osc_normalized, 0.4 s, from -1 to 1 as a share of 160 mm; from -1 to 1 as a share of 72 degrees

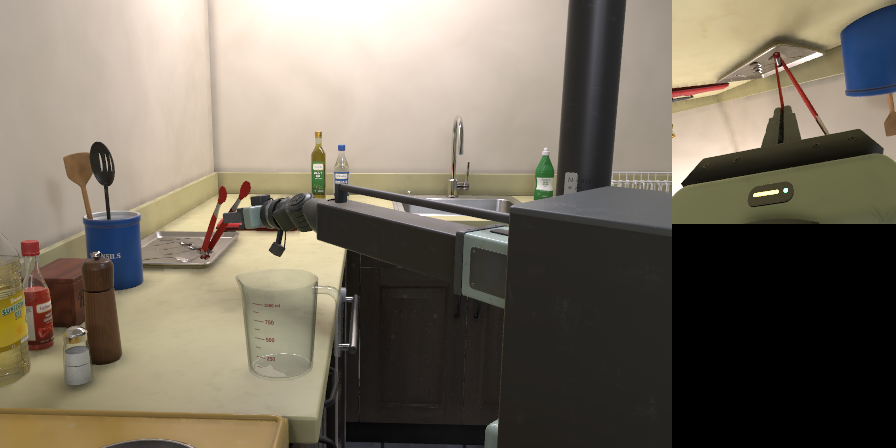R 135 1126 142, -11 98 -16, -99 -11 0, 4. Camera -654 -128 410, 66 73 -19, 74 -67 0

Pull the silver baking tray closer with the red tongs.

[0.000, -0.002, -0.046, 0.000, 0.000, 0.000, 0.99]
